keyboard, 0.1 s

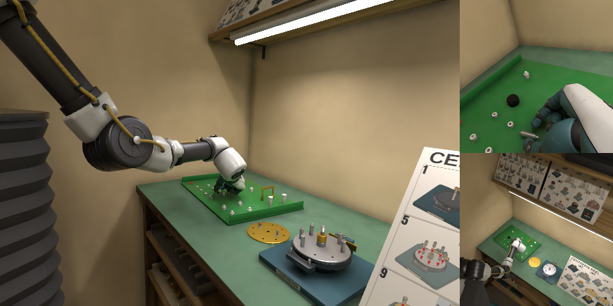R -23 293 870, -50 71 50, 71 1 71, 7, tips 15 31 124, 15 62 125, 6 44 75, -10 40 66, -22 39 60. Base. Camera 323, 1 19 98, 100 -4 0

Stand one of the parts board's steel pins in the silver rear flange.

> f2
